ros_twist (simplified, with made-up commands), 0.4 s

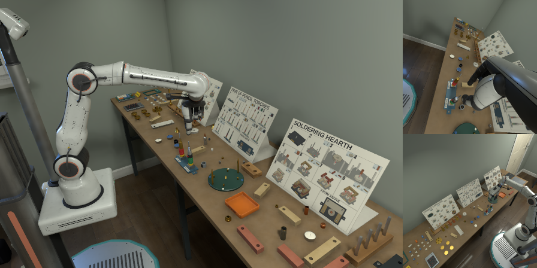R 570 67 229, -10 2 -99, 18 98 1, 18, tips 21 38 177, 21 95 178, 9 61 99, -14 57 91, -31 56 81. Base. Camera 299 -1078 827, 25 84 -48, 95 -31 -7

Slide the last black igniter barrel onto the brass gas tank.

twist: {linear: {x: -0.003, y: 0.136, z: -0.013}, angular: {x: -0.01, y: -0.01, z: 0.46}}
gripper: {position: 0.018}
thumb: {thumb_x: 0.000, thumb_y: 0.000, thumb_z: 0.000}
index: {index_x: 0.000, index_y: 0.000, index_z: 0.000}
middle: {middle_x: 0.001, middle_y: -0.001, middle_z: 0.005}
ring: {ring_x: 0.000, ring_y: 0.000, ring_z: 0.003}
little: {little_x: -0.002, little_y: 0.000, little_z: 0.007}
cmd_vel: {linear: {x: 0.000, y: 0.000}, angular: {z: 0.000}}
